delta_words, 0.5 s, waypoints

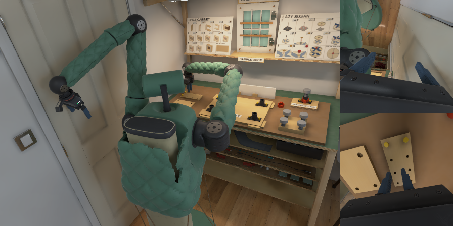R 51 892 1833, 0 100 -1, 54 1 84, 27. L -556 566 1051, 3 94 34, -86 -14 48, 110. Base. Camera 991, -7 51 86, 99 14 0

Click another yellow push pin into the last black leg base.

R left 68 down 20 away 30 tipaway 0 L right 0
